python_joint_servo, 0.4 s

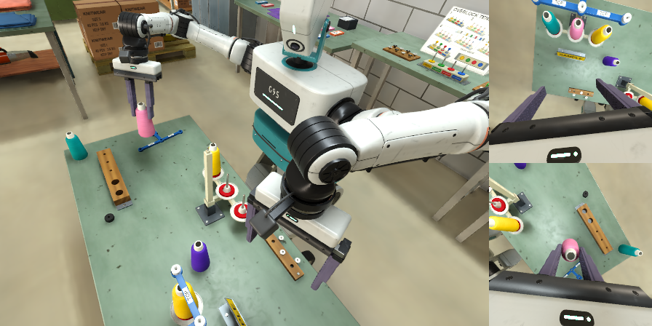R joints 110 55 -89 101 -76 94 -1, 477 -252 990, 14 13 -98, 75 -66 2, 43. L joints -14 132 20 95 -49 88 -143, 409 390 1048, 0 0 -100, 34 -94 0, 128. Torso joints 275. Base. Camera 610 525 1499, -42 -58 -70, -84 53 6
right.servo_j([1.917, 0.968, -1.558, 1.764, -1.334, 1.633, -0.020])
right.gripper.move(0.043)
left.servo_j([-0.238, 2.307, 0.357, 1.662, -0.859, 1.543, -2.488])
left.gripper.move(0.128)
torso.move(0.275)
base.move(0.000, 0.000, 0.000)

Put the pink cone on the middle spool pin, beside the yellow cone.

right.servo_j([1.972, 0.830, -1.501, 1.911, -1.255, 1.629, 0.272])
right.gripper.move(0.033)
left.servo_j([-0.237, 2.305, 0.356, 1.665, -0.861, 1.540, -2.487])
torso.move(0.276)
